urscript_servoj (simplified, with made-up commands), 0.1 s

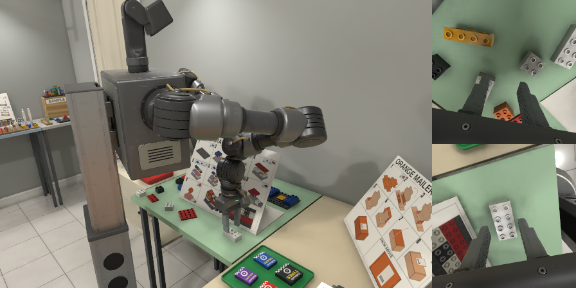R joints 81 11 -126 137 -68 -33 106, 272 -157 47, 0 0 -100, -96 -27 0, 42. L joints 90 40 -120 103 -60 -7 -65, 481 308 67, 0 0 -100, -59 -81 0, 41. Torso joints 779. Base. Camera -149 -932 652, 41 85 -33, 89 -45 -4
right: servoj([1.4168, 0.1981, -2.1986, 2.3832, -1.1920, -0.5725, 1.8508])
right: rq_move(159)
left: servoj([1.5717, 0.6983, -2.0977, 1.8055, -1.0532, -0.1155, -1.1269])
left: rq_move(161)
set_torso([0.779])
set_base([0.000, 0.000, 0.0000])

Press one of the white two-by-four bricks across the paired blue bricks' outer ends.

right: servoj([1.4320, 0.1969, -2.1942, 2.3984, -1.1948, -0.5618, 1.8650])
left: servoj([1.5930, 0.7914, -2.1658, 1.8251, -1.0013, -0.1208, -1.3496])
set_torso([0.773])
set_base([0.000, 0.000, 0.0002])
